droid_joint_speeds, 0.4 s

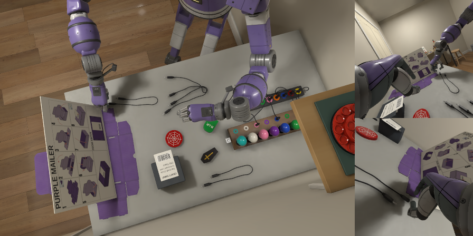R joints 78 52 -81 89 56 -37 22, 551 -217 24, 0 0 -100, 91 42 0, 10, tips 17 29 107, 18 65 108, 6 44 75, -10 40 66. L joints 39 31 -3 102 90 -69 -42, 499 140 192, 17 -55 -82, -48 68 -55, 13, tips 15 -27 124, 15 -66 125, 6 -44 74, -10 -40 66. Torso joints 467. Base. Camera 746 213 1181, -22 -9 -97, -40 92 1

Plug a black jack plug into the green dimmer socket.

[-0.01, -0.02, 0.00, -0.01, -0.02, 0.01, 0.01, 0.89, 0.000, 0.000, 0.000, 0.000, 0.000, 0.000, 0.000, 0.000, 0.000, 0.000, 0.000, 0.000, 0.00, 0.00, 0.00, 0.00, 0.00, 0.00, 0.00, 0.87, 0.000, 0.000, 0.000, 0.000, 0.000, 0.000, 0.000, 0.000, 0.000, 0.000, 0.000, 0.000, 0.000, 0.000, 0.000, 0.000]
